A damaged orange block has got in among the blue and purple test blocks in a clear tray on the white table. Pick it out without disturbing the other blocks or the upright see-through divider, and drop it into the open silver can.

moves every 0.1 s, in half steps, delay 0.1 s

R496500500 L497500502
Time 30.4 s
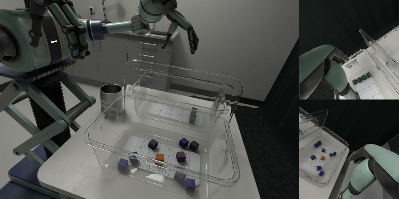C529 R457519336501600499596499472096t515488623i521606624m504606625r487607622e354483312 L534532415501600500404500528096t515512623i521394624m504394625r487393622e489522493

R497502502 L497504502
R497512502e523504503 L497514502e502520487
R497528499e523520503 L497526499e502534487
R497542499e522534501 L497540499e502548487
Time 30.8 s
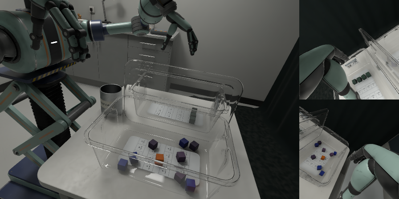C529 R457522336501600499596499472096t515488623i521606624m504606625r487607622e354484312 L534535415500600500404500528096t515512623i521394624m504394625r487393622e490523493

R497548499e523536500 L497548499e503554489
R497548502e523536500 L497550502e502554492
R497544502e522534501 L497546502e501550490
R496542500e522534501 L496540500e503548489
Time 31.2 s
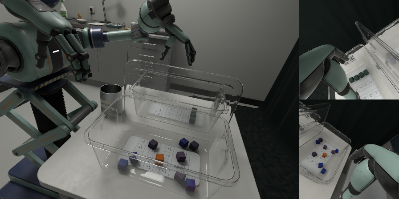C529 R457532336501600499596499472096t515488623i521606624m504606625r487607622e354493312 L534545415500600500404500528096t515512623i521394624m504394625r487393622e490533494

R496540500e522532501 L496538500e502548487
R496538500e522532501 L497536499e502546487
R496538500e522532501 L498540501e501546490
R497538499e522530501 L497538502e501544490
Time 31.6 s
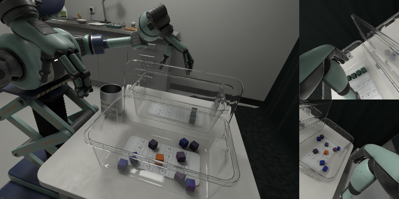C529 R457541336501600499596499472096t515488623i521606624m504606625r487607622e354502312 L534554415500600500404500528096t515512623i521394624m504394625r487393622e490542493

R498538501e523530503 L497536502e501546490
R497536502e521532504 L496534500e502546487
R496528500e522532506 L497528499e501542486
R497514499e521516504 L497516499
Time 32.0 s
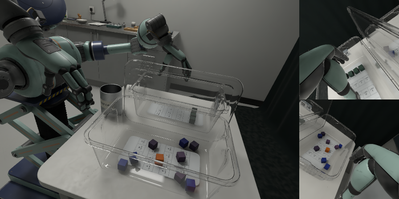C529 R457550336501600499596499472096t515488623i521606624m504606625r487607622e354511312 L534562415500600500404500528096t515512623i521394624m504394625r487393622e490550493

hold
hold
L497500502
hold
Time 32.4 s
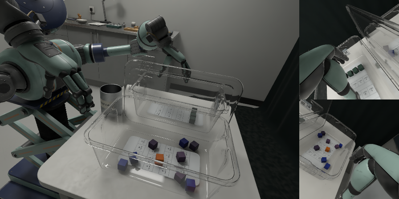C529 R457550336501600499596499471096t515488623i521606624m504606625r487607622e354514312 L534563415500600500404500528096t515512623i521394624m504394625r487393622e489553493

hold
R507506505502498499500t500503501i500497501m500496500r500496500
R526514508502494499500t500507501i500493501m500493500r500493500
R547526510503492498500t500510501i500490501m500490500r500490500
R568538514505488497500t500511500i500490500m500490500r500490500
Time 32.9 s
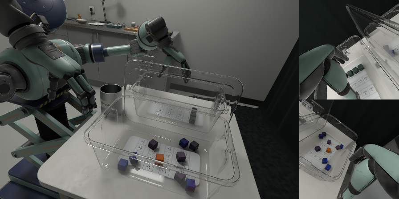C529 R460552336501600500596499473096t515491624i521602625m504602625r488602622e356513312 L534563415500600500404500528096t515512623i521394624m504394625r487393622e489553493

R582546515507486496500t500510500i500490500m500489500r500490500
R592550516507484496500t500501500i500499500m500499500r500494500
R594552515507484496500t500512500i500493500m500496500r500494500
R596554514509484495500t500503500i500499500m500498500r500499500
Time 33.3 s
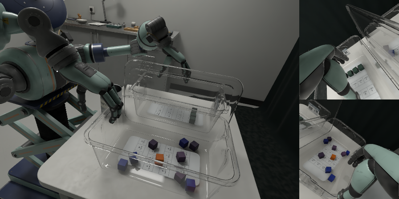C529 R477561340502600504599499483073t515503624i521590626m504591625r488590622e371511312 L534564415500600500404500528096t515512623i521394624m504394625r487393622e489553493

R596556510509484495500t500503500i500496500m500495500r500498500
R595558505508484498500t500508500i500495500e620546491
R593562502508486498500t501522498i500488499m500494499e617560491
R588570500507488496500t500501500i500499500m500499500e611564496
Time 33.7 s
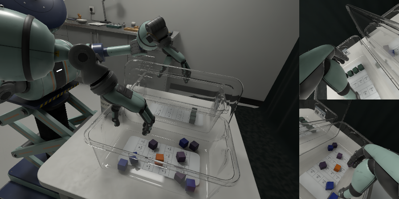C529 R498573342502599510600498495063t515509625i521586626m504588625r488588622e392515311 L534564415500600500404500528096t515512623i521394624m504394625r487393622e489553493

R575568503505490497500t500491500i500505500
R560562505502492496500
R544552505502494496500
R528540505
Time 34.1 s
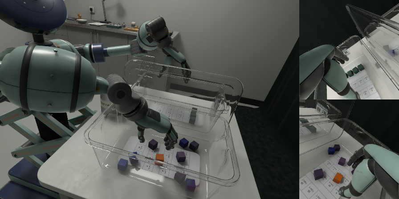C529 R514586343502599514600498503059t515511625i521585626m504586625r488587622e409525312 L534564415500600500404500528096t515512623i521394624m504394625r487393622e489553493

R514524504t500499500
R504508502
hold
hold
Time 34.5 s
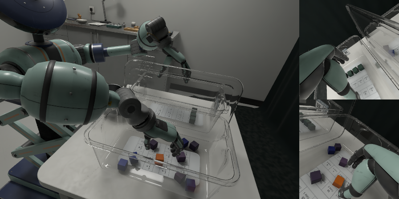C529 R520594344502599515600497505063t515508624i521586625m504586625r488587622e414529312 L534564415500600500404500528096t515512623i521394624m504394625r487393622e489553493

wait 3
R495496503
hold
R494498501
hold
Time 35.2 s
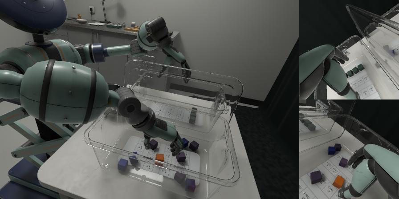C529 R520593344503599515600497505064t515508624i521586625m504586625r488587622e414528312 L534564415500600500404500528096t515512623i521394624m504394625r487393622e489553493

hold
R502520508t500502500i500498500m500498500r500498500
R508542514t500505500i500495500m500495500r500495500
R507556512m500495500r500492500
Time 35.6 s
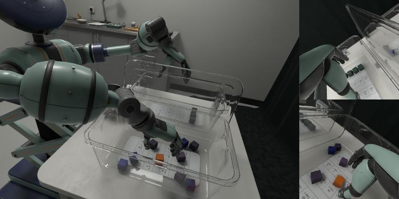C529 R520595344503599515600497505063t515508624i521586625m504586625r488587622e415529312 L534563415500600500404500528096t515512623i521394624m504394625r487393622e489553493

R501556506502502499500t500504500i500495500m500495500r500495500
R496544505t500504500i500495500m500495500r500495500
R497530502t500504500i500495500m500495500
R497514502t500504500r500497500
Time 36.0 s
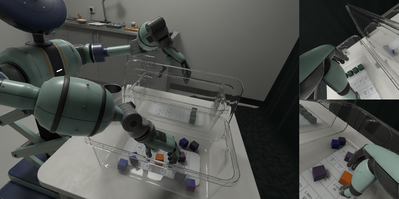C529 R521605346503599516600497504053t515513624i521580625m504580625r488580622e419532313 L534564415500600500404500528096t515512623i521394624m504394625r487393622e489553493

Rt500508499i500495499m500497499
Rt499500500i500499500m500499500
Rt500499500i500501500m500501500
Rt500500501i500500501m500499500r500498500
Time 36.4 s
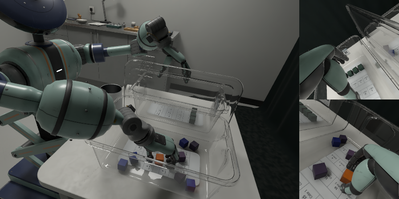C529 R521608346503599516600496504042t515518624i521575625m504576625r488577622e419532314 L534564415500600500404500528096t515512623i521394624m504394625r487393622e489553493

Rt500505500i500495500m500495500r500495500
Rt500509500i500491500m500492500r500492500
Rt500510500m500490500r500490500
Rt500505500i500495500m500495500r500495500
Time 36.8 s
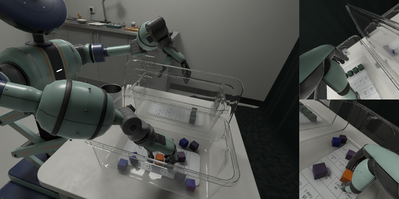C529 R521608346503599516600496504034t515522625i521571625m504571625r488572622e419532314 L534564415500600500404500528096t515512623i521394624m504394625r487393622e489553493

Rt500504500i500495500m500495500r500495500
Rt500505498i500497499m500499499r500495500
Rt501516495i500492497m500497498
R497496502t503525491i499487496m500494498
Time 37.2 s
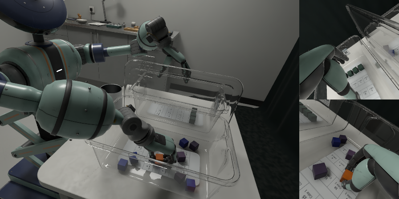C529 R521608346503599516600496504023t515528624i521566625m504566625r488563622e419532314 L534564415500600500404500528096t515512623i521394624m504394625r487393622e489553493

R497484502t503526490i499485495m500493497
R495466503t503525491i499484495m500491497
R490442506i500483495r500499500
R481428511
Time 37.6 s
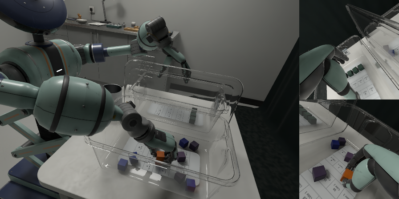C529 R521604346503599516600496504020t515531623i520566625m504566625r488561622e418531313 L534564415500600500404500528096t515512623i521394624m504394625r487393622e489553493

R468422516t502524491
R461432520t502523492i499485495
R471456514t502521492m501492497
Rt502520493i499486495
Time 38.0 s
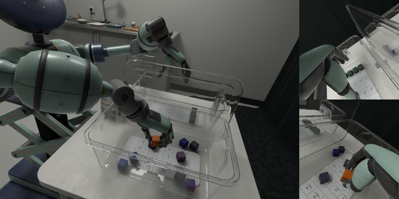C529 R515589349503599516600496504020t515530624i521566625m504566625r488561622e411524313 L534564415500600500404500528096t515512623i521394624m504394625r487393622e489553493

Ri500486496
R498500501
R495496503500498500500
R484484512500494500500
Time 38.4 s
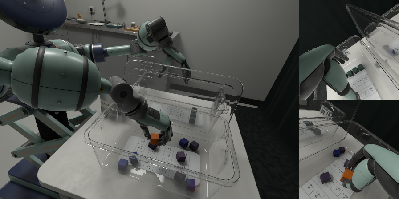C529 R514588349503599516600497504020t515530624i521566625m504566625r488561622e410524313 L534564415500600500404500528096t515512623i521394624m504394625r487393622e489553493

R473472520499490498500
R458458531499482498500
R445448541499476498500t502519494i499487496
R434442549498474497500
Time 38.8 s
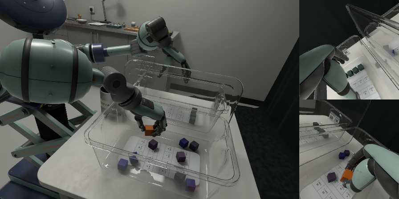C529 R508582354502599516599496514020t515530624i521566625m504566625r488561622e406523311 L534564415500600500404500528096t515512623i521394624m504394625r487393622e489553493

R427442553498472497500
R421448555501470497500
R419454556501470497500
R415462556501470497500
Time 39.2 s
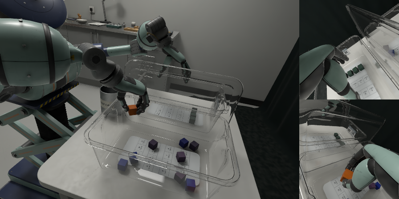C529 R495572364502599515595493532021t515530624i521566625m504566625r488561622e396522308 L534564415500600500404500528096t515512623i521394624m504394625r487393622e489553493

R411470558500468496500
R409482559500468496500
R409490559501470495500
R412494564501470495500
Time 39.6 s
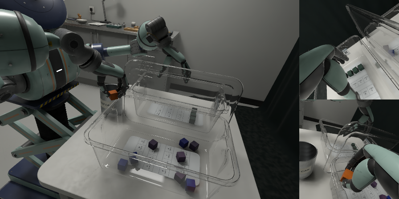C529 R474565377502599515583490555021t515530624i521566625m504566625r488561622e388523305 L534564415500600500404500528096t515512623i521394624m504394625r487393622e489553493

R418496570501470495500
R433500580503468494500
R454504589504468491500
R485510594504466491500
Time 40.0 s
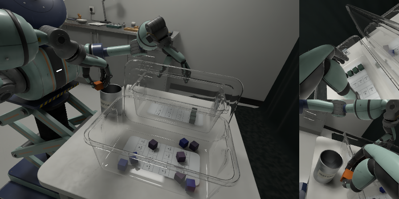C529 R458565393504599517568485572021t515530624i521566625m504566625r488560622e385523304 L534563415500600500404500528096t515512623i521394624m504394625r487393622e489553493

R511518595505466493500
R529524587504466495500
R535528572504470495500
R529536555504476495500
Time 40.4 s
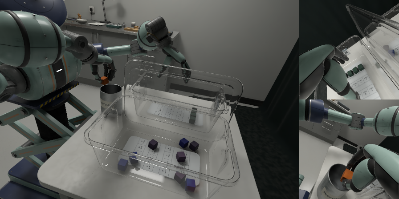C529 R461569412504598520547481586021t515530624i521566625m504566625r488560622e400519311 L534564415500600500404500528096t515512623i521394624m504394625r487393622e489553493

R519542537503484498500
R509536520502492499500t503519494m500493498
R502528508
R498516504
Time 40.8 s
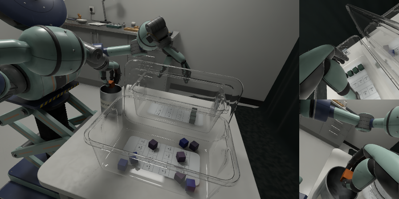C529 R465577419504598522538479590021t515530624i521566625m504566625r488560622e413523316 L534564415500600500404500528096t515512623i521394624m504394625r487393622e489553493

Rt502518494
hold
hold
R498496501t501509498i500494498m500497499
R498492501t500500501i500499500m500499500
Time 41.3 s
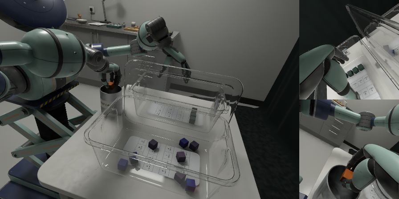C529 R465579419504598522538478590021t516530624i521566625m504565625r488560622e414523316 L534564415500600500404500528096t515512623i521394624m504394625r487393622e489553493

R498486501t500499500i500501500m500501500r500501500
R497478499
R496460500t500500499i500501500m500502500r500502500
R497442502i500501500r500502500
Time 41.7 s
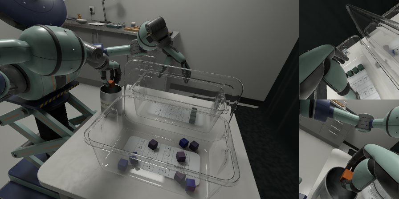C529 R465576419504598522538478590024t515527624i521567625m504567625r488561622e413523316 L534564415500600500404500528096t515512623i521394624m504394625r487393622e489553493

R499422503t500495500i500505500m500505500r500506500
R498410501t500491500i500508500m500508500r500510500
R496422500t500489500i500510500m500510500r500514500
R497446502t500489500i500510500m500511500r500515500
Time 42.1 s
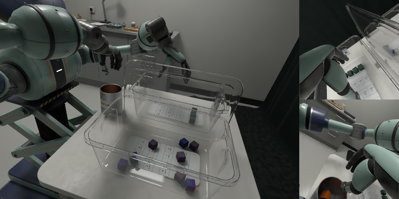C529 R465559419504597522538478590037t515521624i521574626m504574625r488570622e411520317 L534564415500600500404500528096t515512623i521394624m504394625r487393622e489553493

R497472502t500489501i500511500m500511500r500513500
Rt500489501i500511500m500511500r500512500
Rt500492500m500507500r500508500
hold
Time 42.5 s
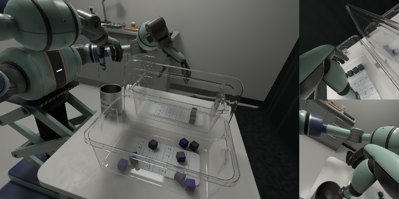C529 R465554419504598522538478590062t515509625i521586626m504586625r488585622e410518318 L534564415500600500404500528096t515512623i521394624m504394625r487393622e489553493

hold
hold
R498500501
R500500500
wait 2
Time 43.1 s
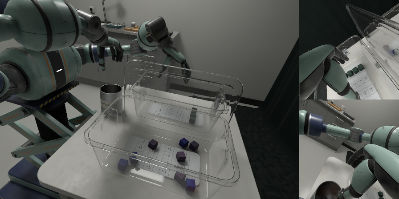C529 R465554419504598522538478590069t515505624i521589626m504589625r488590622e410518317 L534564415500600500404500528096t515512623i521394624m504394625r487393622e489553493

hold
hold
hold
hold
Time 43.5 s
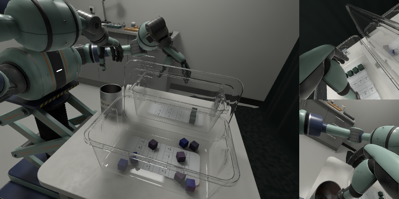C529 R465554419504598522538478590069t515505624i521589626m504589625r488590622e410518318 L534564415500600500404500528096t515512623i521394624m504394625r487393622e489553493

hold
hold
hold
hold
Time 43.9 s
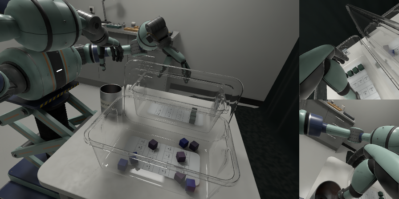C529 R465554419504598522538478590069t515505624i521589626m504589625r488590622e410518318 L534564415500600500404500528096t515512623i521394624m504394625r487393622e489553493

done
